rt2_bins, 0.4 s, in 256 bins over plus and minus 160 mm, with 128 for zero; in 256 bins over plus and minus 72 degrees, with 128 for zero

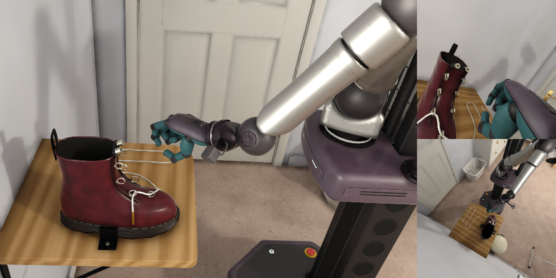R 517 84 175, 49 -19 -85, 67 -54 51, 5, tips 18 33 106, 18 61 108, 6 43 74, -10 40 66, -21 39 59. Base. Camera 507 815 748, -10 -80 -59, -99 5 11

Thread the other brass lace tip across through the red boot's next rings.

0 171 62 114 141 121 94 242 128 128 128 128 128 128 128 128 128 128 128 128 128 128 128 128 128 128
